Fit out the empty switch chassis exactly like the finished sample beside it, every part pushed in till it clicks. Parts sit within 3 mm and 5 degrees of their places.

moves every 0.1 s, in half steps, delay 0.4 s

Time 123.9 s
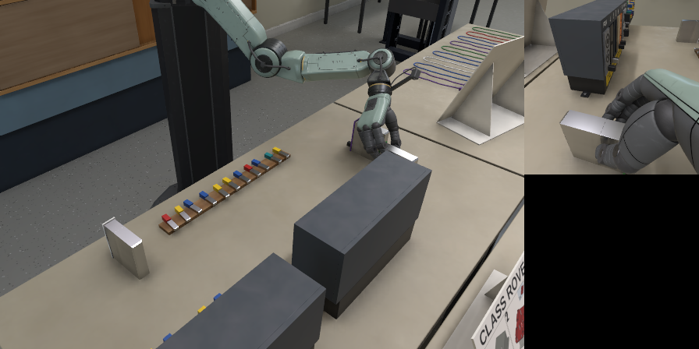C537 R589666495540582459428500430027t519532649i531578650m508579650r486548580e505630571

Rt502525493i498488496m499491496r500500496
R500496500t503532489i497484495m499487494
R498480499t503530489r500500496
R495460497501502498500i498483495m499486494r500500497
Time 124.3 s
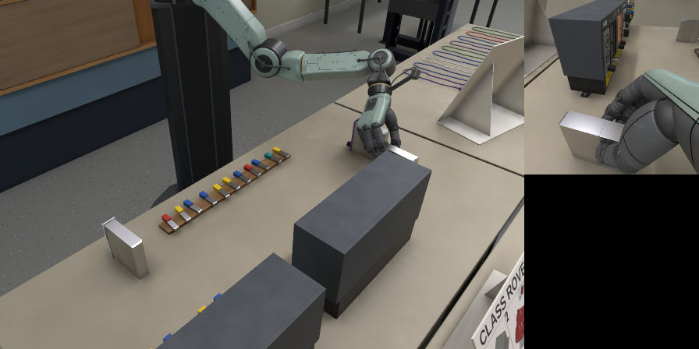C537 R589666495540582459428500430024t519532649i531576650m508576650r486548580e505630571

R472452485507510497500i498483494r500500497
R446454474511518493500r500501497
R428462464515524490500
R417468459516526489500r500501497
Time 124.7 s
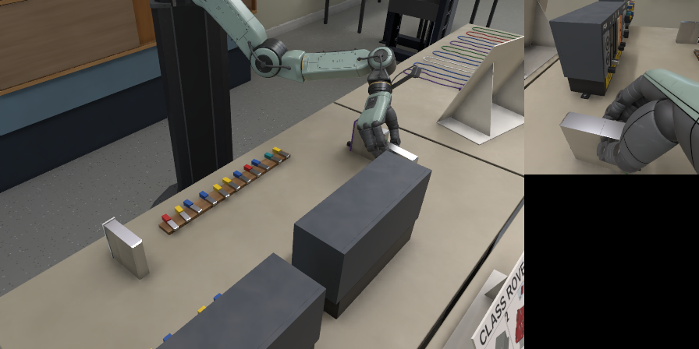C537 R589663495540582459428500430021t519535648i530576650m508576649r486549575e505630571

R413472459516524489500
R411474462516520489500r500501497
R408474463516518489500
R408476463513514489500
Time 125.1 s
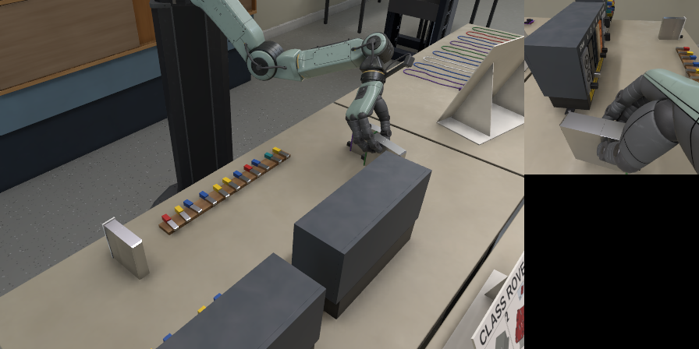C537 R576654489539583461419510442021t519535648i530575650m508576649r486550571e503630567

R411478458510506492500
R414482453504500493500
R422488443495492497500
R434494439487482502500
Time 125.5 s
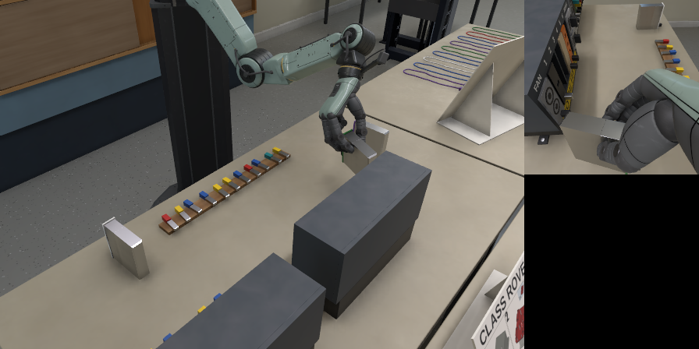C537 R557649481541584465414524456021t519535648i530575650m508576649r486551568e495633560

R454498441482478506500
R474502447480476509500
R490506454478476513500
R501508461477476514500
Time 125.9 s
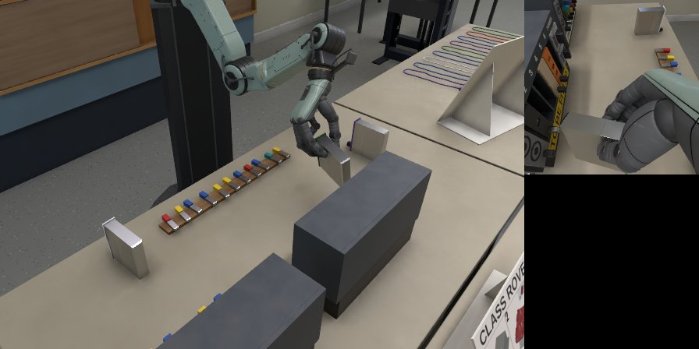C537 R539646469546583467416528453021t519535648i530575650m508576649r486551568e485637555

R506508464477478514500
R509508470480480514500
R508506484488486509500
hold
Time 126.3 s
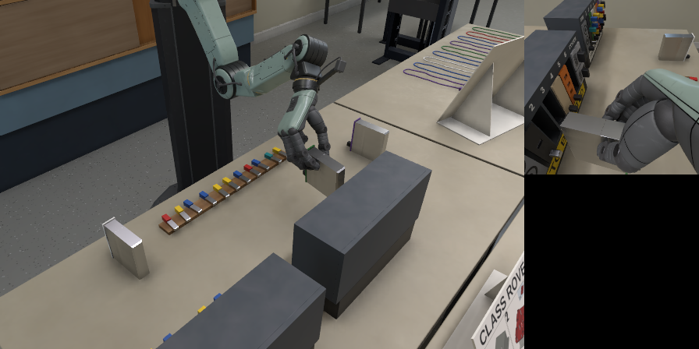C537 R534647458546582464425514435021t519535648i530575650m508576649r486551568e478641555

R502498501
hold
R500498500498500499500
hold
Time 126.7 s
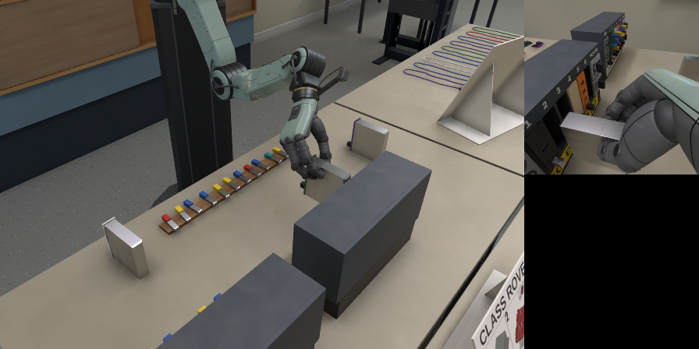C537 R536649452543581461433500425021t519535648i530575650m508576649r486551568e476642556

R505498496499502497500
R516496486499504497500
R521496480499504497500
R519496481
R513496487498502499500
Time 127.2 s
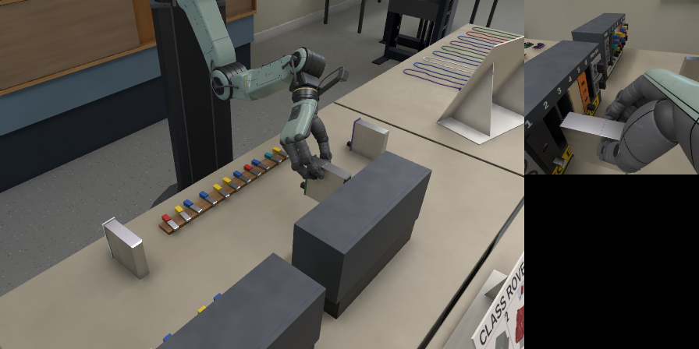C537 R536648452544581461433500425021t519535648i530575650m508576649r486551568e475642556

R511496490
R510498492
R511498490
R508496491t505529490i498483494r500501499
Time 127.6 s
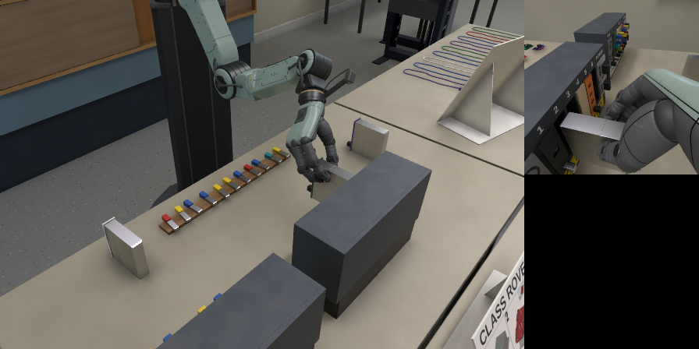C537 R540648449544580460432501427021t519535648i530575650m508576649r486551568e478640554

hold
R499498502
hold
hold
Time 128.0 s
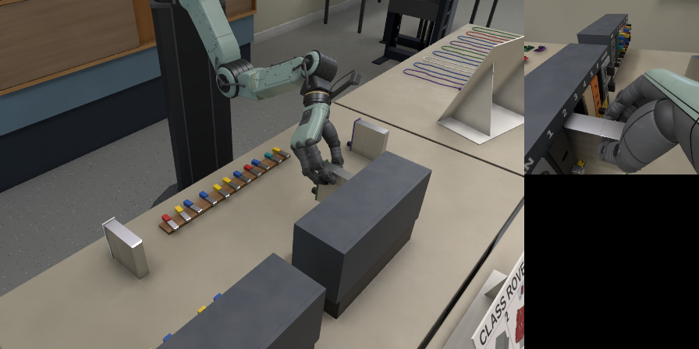C537 R542648446544580459431500427021t519535648i530575650m508576649r486551568e480638552

R512498488
R523498477
R530498474
R528496477
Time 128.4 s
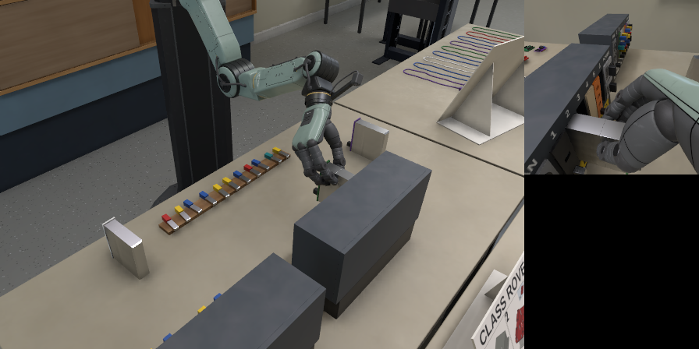C537 R542648446544580459431500427021t519535648i531575650m508576649r486552567e481638552

R516496486
hold
hold
hold
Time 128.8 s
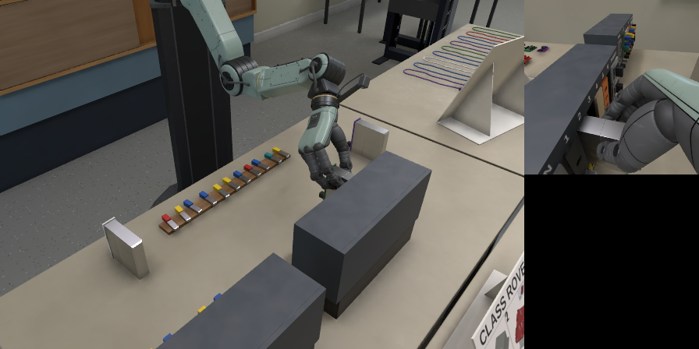C537 R547648442544580459431500427021t519535648i531575650m508576649r486552567e484634548

hold
hold
hold
R498494499
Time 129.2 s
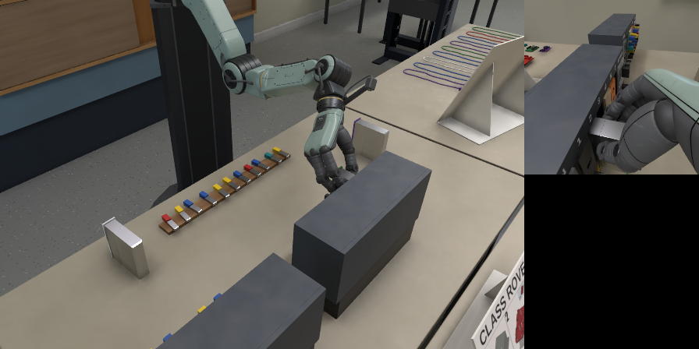C537 R549648440544580459431500427021t519535648i531575650m508576649r486552567e486632547

hold
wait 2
R499496502t503515496i499491497m500493497
Rt501500500i500499500m500499500
Rt500499500i500501500m500501500
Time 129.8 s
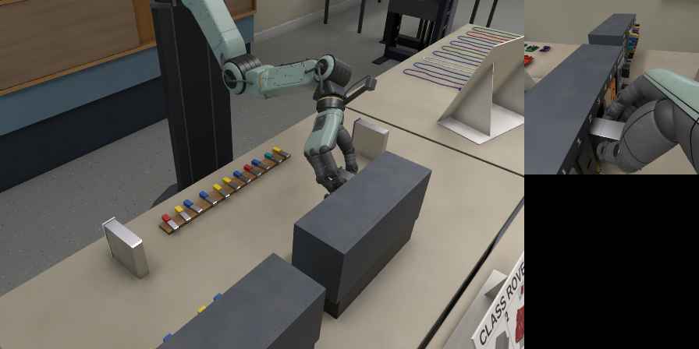C537 R549648440544580459431501427021t519535648i531575650m508576649r486552567e486632547

hold
Rt500501500i500501500m500501500
Rt500500499i500501500m500501500
Rt500496500i500505500m500505500r500500501
Rt501493500i500509500m500508500r500498506
Rt501495500i500507499m500506500r500497508
Rt501498500r500497508
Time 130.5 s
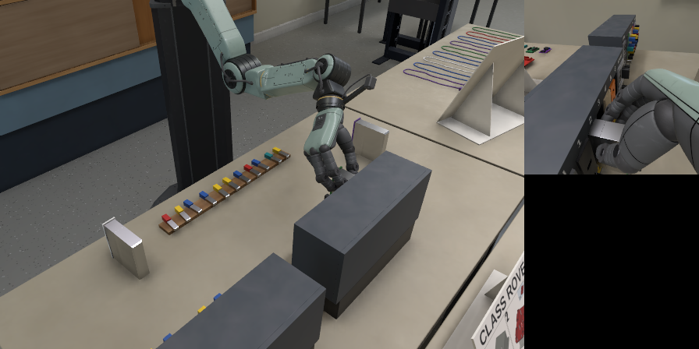C537 R549647440544580459431500427026t518532649i531577651m508577650r486552567e486632547

Rt500501500r500499506
Rt500501500r500500504
R489500510r500500503
R470500526
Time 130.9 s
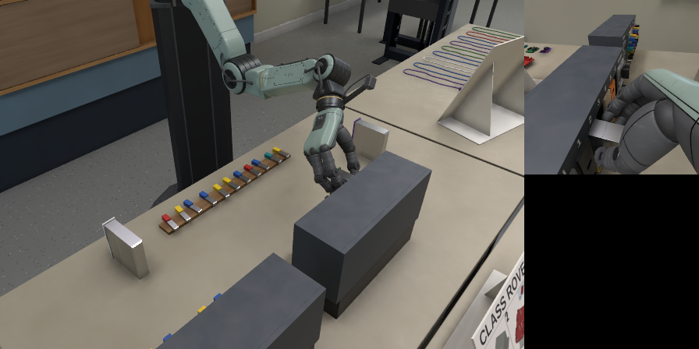C537 R549647440544580459431500427039t519527649i531584650m508584650r486549572e486632547

R456500539
R453502542
R468512541498500499500
R492530537497498498500
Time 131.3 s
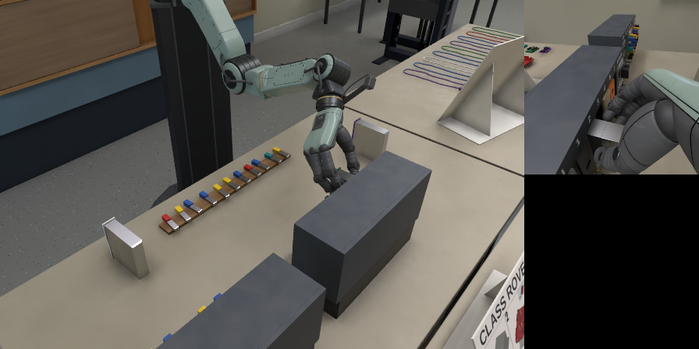C537 R548647441544580459431500427038t519527649i531585650m508585650r486548579e485633548

R514542527496496495500
R530542516496498495500
R537530497495498497500
R543512475i500499500
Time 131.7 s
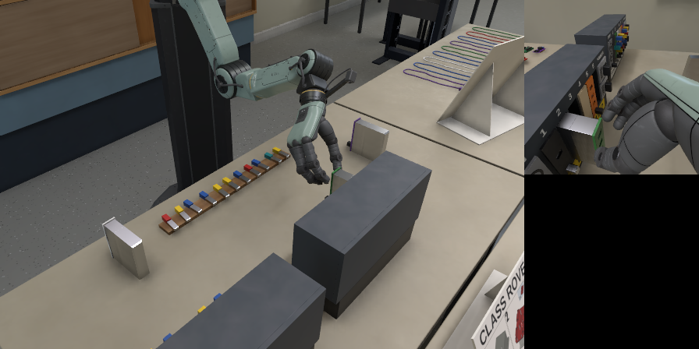C537 R539648450545579458431500427038t519527649i531585650m508585650r486548580e478641555

R543502463
R540498466
R530500474i499500501
R520498482
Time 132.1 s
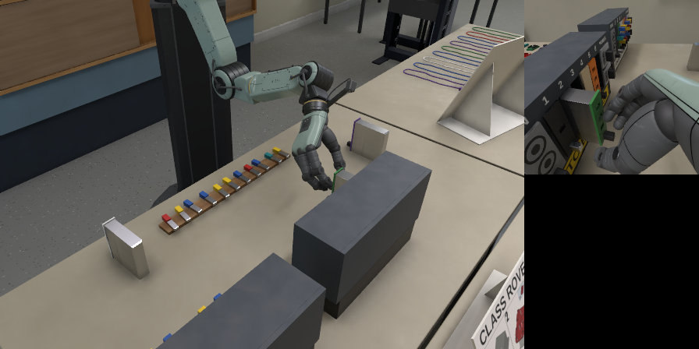C537 R545656453548576456433500426038t519527649i531585650m508585650r486548580e477643559

R514498488
R519500484
R521502485i502503500
Ri504505501
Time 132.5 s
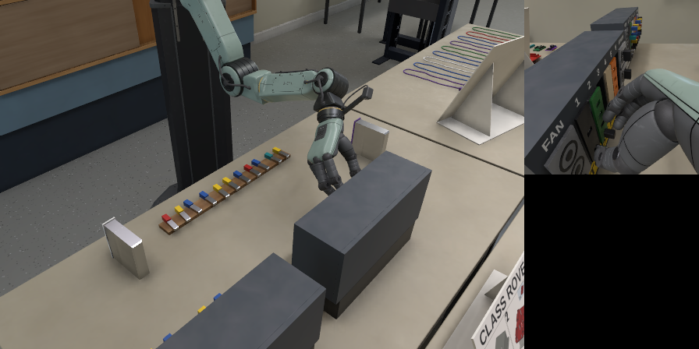C537 R553657445548576456433499426038t519527649i531584650m508585650r486548580e483637553

hold
Ri505506502
R519502488i505507502
Ri506507502
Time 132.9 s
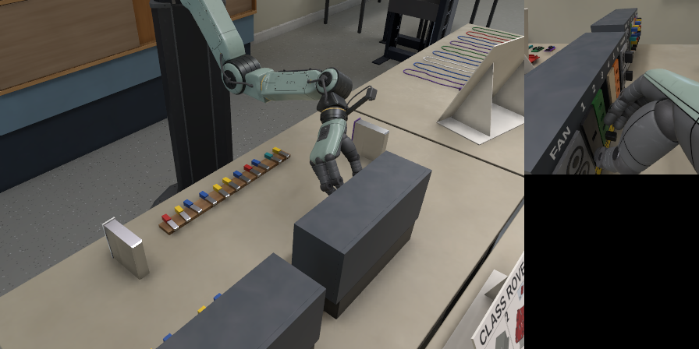C537 R554656444547576455432499427036t519527649i527581649m508585650r486548580e485635551

R517502487i505508502
R500502500t500497500i506512502m500503500
R465502523i507513502
R427500528500496500500t500497500i506512501
R399496511502496501500i499500500m500501500
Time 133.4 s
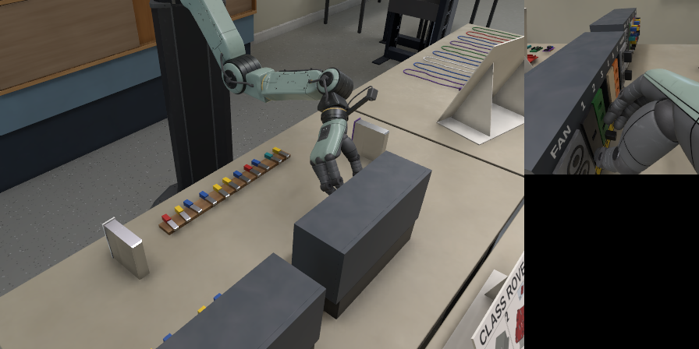C537 R554656444546577455431499428037t519527649i528582649m508585650r486548580e485635551

R388492488i496495499
R388494472502498501500i496494499
R393496468
R397496470501498503500
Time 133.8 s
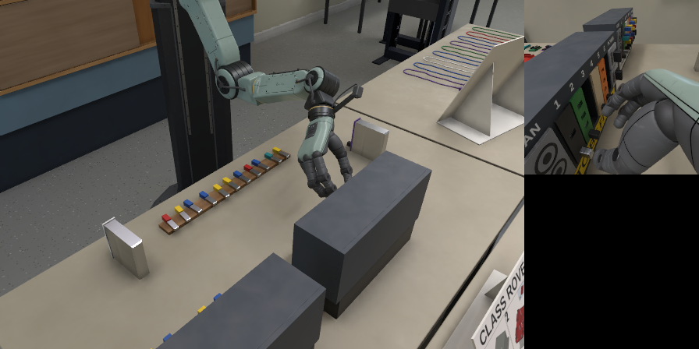C537 R544657449548576456433500426048t519524649i535595651m508588650r486548580e479641556

R395494473501498503500
R396492472
R397494470502500501500
R397494470503498502500
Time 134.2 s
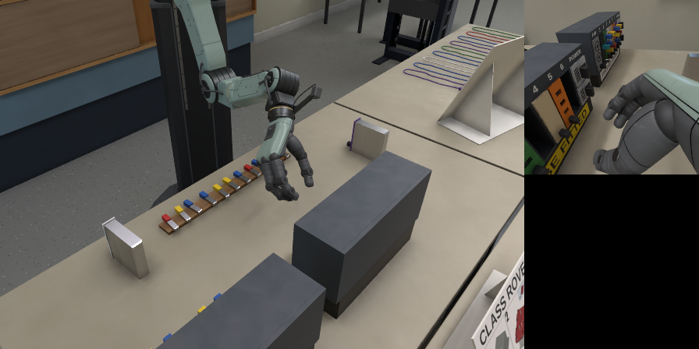C537 R520655443548577458434500425045t519524649i531589650m508588650r486548580e466646558

R397494470
R397492470501500503500
R396494472501500503500
R397494470501498503500
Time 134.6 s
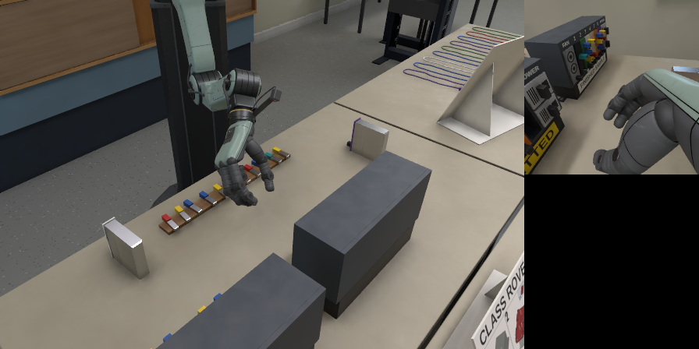C537 R497654436548578460435500424045t519524649i531589650m508588650r486548580e457648557

R397494470
R397494470501500503500
R396494472501500503500
R394492471501498503500
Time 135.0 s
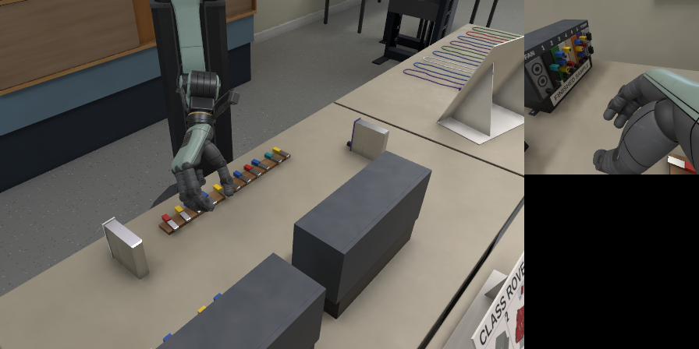C537 R474653430547579461436500423045t519524649i531589650m508588650r486548580e449648554

R394492471
R397494470502500501500
R403494471502500501500
R411494474501500503500
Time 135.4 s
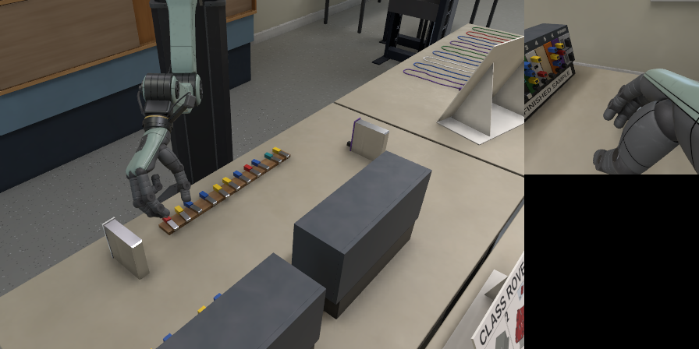C537 R451651423546580463438500422045t519524649i531589650m508588650r486548580e441646549

R433496483
R469498493
hold
hold
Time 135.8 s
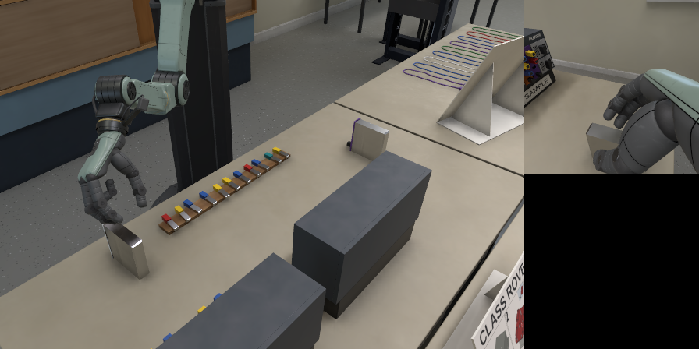C537 R429650417546581464439500421045t519524649i531589650m508588650r486548580e431642542

hold
hold
hold
hold
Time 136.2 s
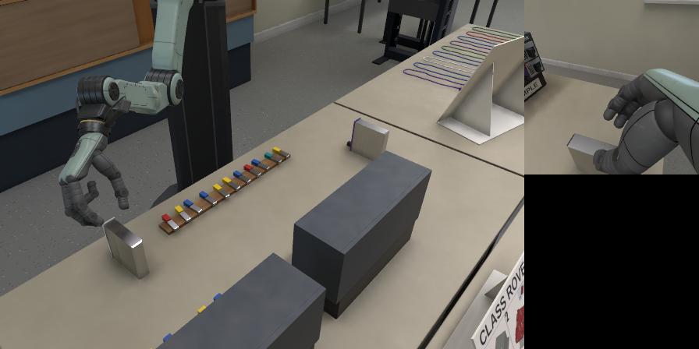C537 R422650415546581464438500421045t519524649i531589650m508588650r486548580e428640539

hold
R504526500502502501500
R507550500502504501500
R505560499
R503554499
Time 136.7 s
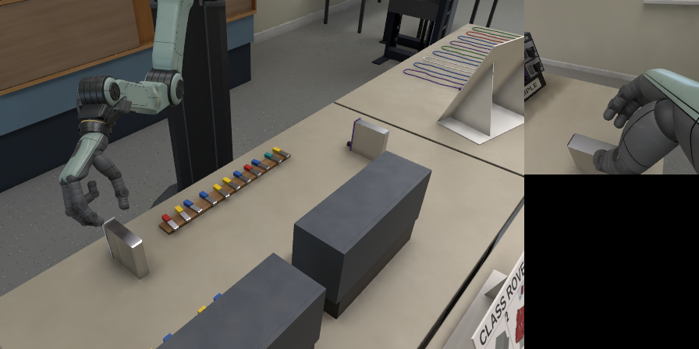C537 R422650415546581464438500421045t519524649i531589650m508588650r486548580e428640540

R500546500
R500536500
R499520502
hold
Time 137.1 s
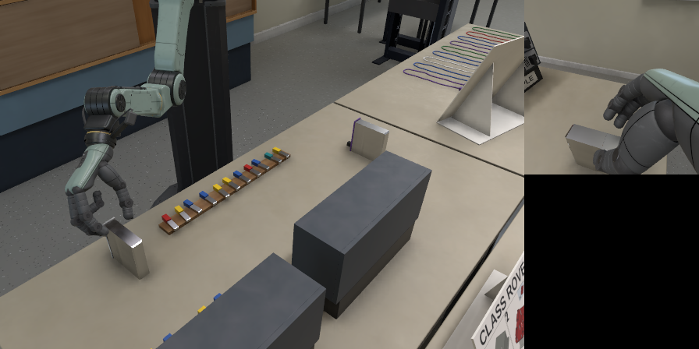C537 R423658415545582464437500422045t519524649i531589650m508588650r486548580e429642542

R500500500
hold
Rt500501500i500499500m500498500
Rt500504500i500495500m500495500
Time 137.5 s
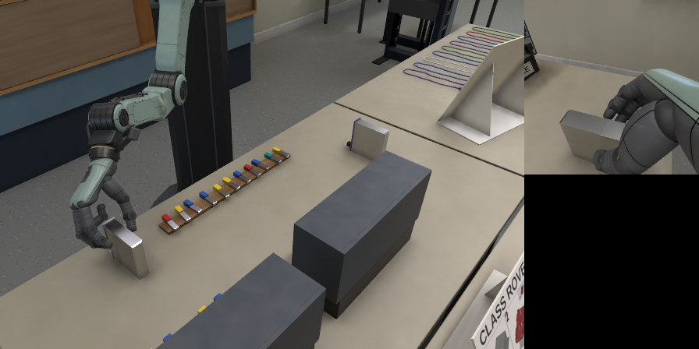C537 R423666415545582464437500422045t519524649i531589650m508588650r486548580e430643544

Rm500495500
Rt500504500i500495500m500495500
Rt500504500i500495500m500495500
Rt500504500i500495500m500495500
Rt500504500i500495500m500495500
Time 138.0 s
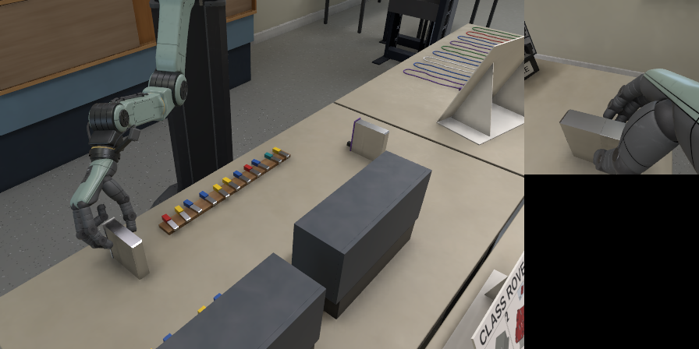C537 R423666415545582464437500422042t519525649i531587650m508586650r486548580e430643544

Rt500504500i500495500m500495500
Rt500504500i500495500m500495500
Rt500499500i500495500m500500499
Rt500506498i499498499m500497498
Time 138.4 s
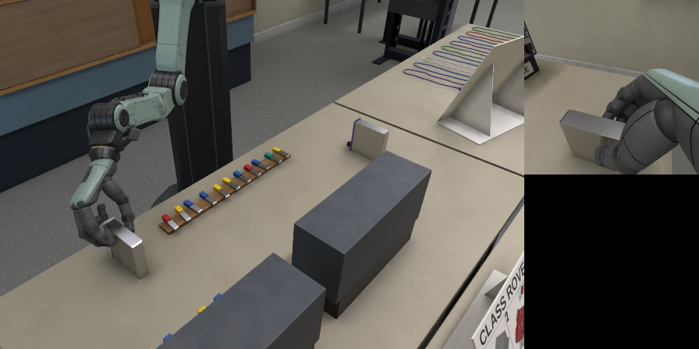C537 R423666415545582464437500422030t519530649i531580650m508579650r486548580e430643544

Rt502519495i499494498m500492497r500501497
Rt503530491i498489496m499487495r500500496
Rt503530490i498486495m499486494
R500496500i498485495m499484494r500500497
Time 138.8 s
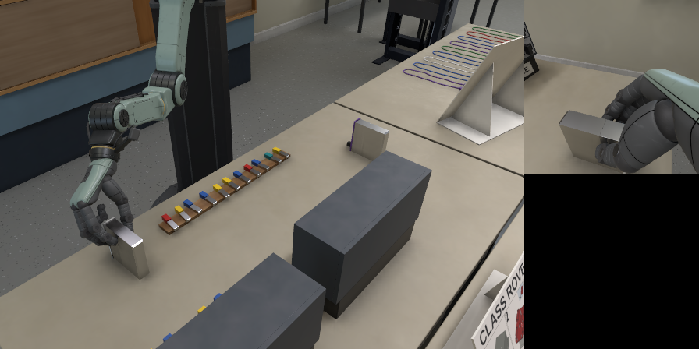C537 R423666415545582464437500422025t519532649i531575650m508576650r486548580e430643544

R502476501r500500497
R508454502t503529490r500500497
R538442511r500501497
R569442521500502500500r500501497
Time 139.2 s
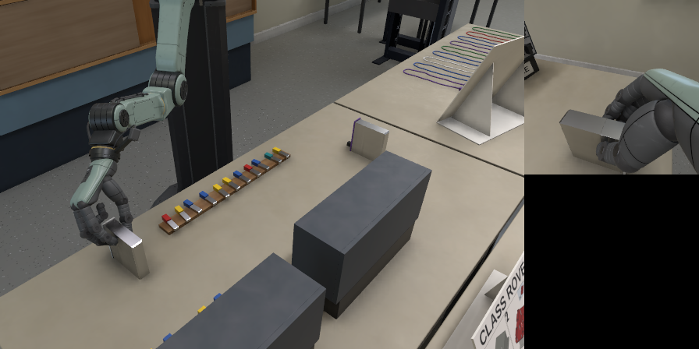C537 R423666415545582464437500422021t520535648i531575650m508575650r486548576e430643544

R588448525
R594454527r500501497
R598460527
R600464528499500497500
